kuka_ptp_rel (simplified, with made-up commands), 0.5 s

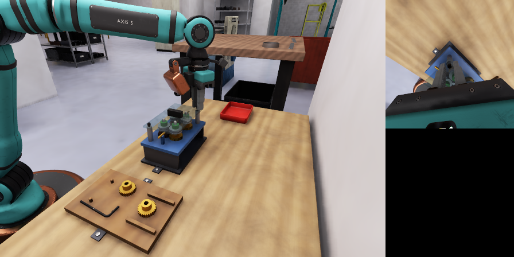R joints -23 16 82 0 82 151, 758 294 144, 0 0 -100, 79 -62 0, 19. Camera 952 -309 412, -29 82 -49, 94 33 0

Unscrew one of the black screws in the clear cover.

PTP_REL {A1 -0.12, A2 -0.02, A3 0.10, A4 -0.33, A5 -0.22, A6 3.14}
GRIP(0.0)
